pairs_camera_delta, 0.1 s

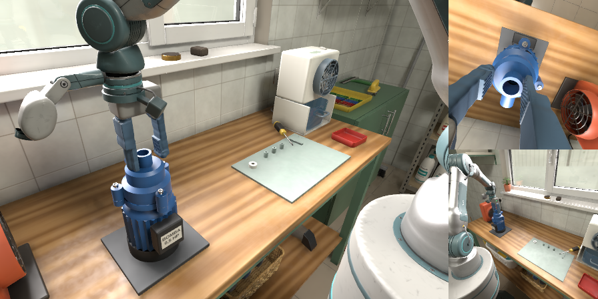R -174 24 527, -3 86 50, -73 33 -60, 48. Base. Camera 539, 3 -86 -50

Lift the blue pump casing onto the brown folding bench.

position x=+0 y=+1 z=+1 rotation rx=+0.1 ry=-0.2 rz=+0.4 grip=-40 | base forward=+0 left=+0 turn_left=+0.0
